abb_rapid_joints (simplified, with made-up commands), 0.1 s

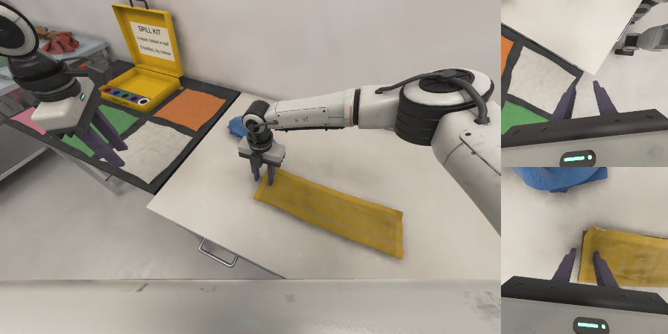R joints 87 7 -113 74 -86 73 -89, 474 -48 816, -5 -11 -99, -42 -90 12, 41. L joints 74 62 -60 109 88 -107 -31, 424 321 1013, 0 0 -100, -97 -24 0, 42. Torso joints 393. Base. Head 0 54. Camera 142 0 1352, 58 0 -81, 0 -100 0
T_ROB_R: MoveAbsJ [86.7,7.3,-113.3,73.8,-86.2,73.5,-88.9], v10, fine, tool0;
T_ROB_R: g_MoveTo 40.5;
T_ROB_L: MoveAbsJ [73.7,62.4,-59.7,109.4,87.8,-107.2,-31.3], v10, fine, tool0;
T_ROB_L: g_MoveTo 41.7;
Set_torso [392.8];
Set_base [0.0,0.0,0.0];
Set_head [-0.1,54.4];

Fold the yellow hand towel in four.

T_ROB_R: MoveAbsJ [86.7,6.9,-113.9,73.6,-86.1,74.5,-88.7], v30, fine, tool0;
T_ROB_R: g_MoveTo 27.5;
T_ROB_L: MoveAbsJ [73.8,62.3,-59.7,109.3,87.8,-107.3,-31.2], v10, fine, tool0;
Set_base [-0.3,0.0,0.0];
Set_head [0.1,54.4];
